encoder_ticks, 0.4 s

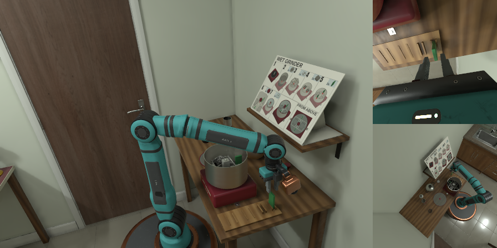R joints 5 -7 113 0 74 63, 571 -40 124, 0 0 -100, 92 38 0, 28. Camera 385 -924 926, -16 88 -45, 99 12 -12
2100,1965,3335,2049,2889,2762,28

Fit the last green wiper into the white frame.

2099,1976,3374,2049,2840,2769,28
